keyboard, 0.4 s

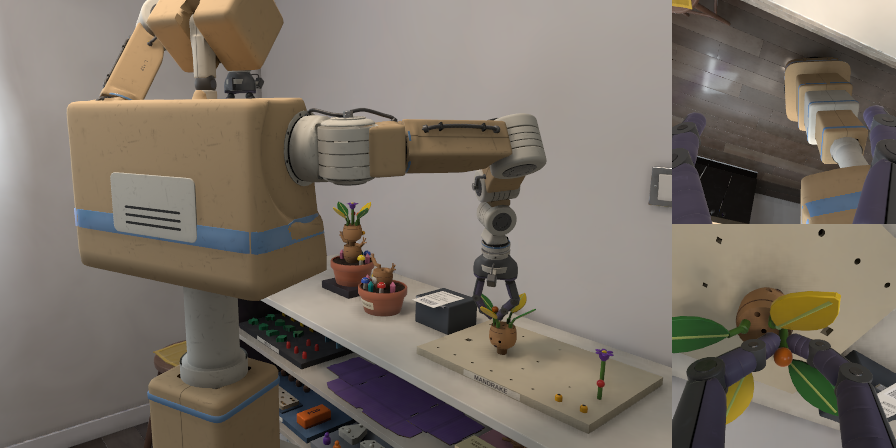R 353 453 1191, 9 98 18, -92 1 40, 3, tips 0 -11 145, 0 9 146. L -243 60 1463, 0 100 0, 86 0 -51, 126, tips 0 75 146, 0 -74 147. Base. Camera 565, 0 20 98, 100 1 0

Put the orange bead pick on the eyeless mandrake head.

R> f4 x3 index 0 1 1
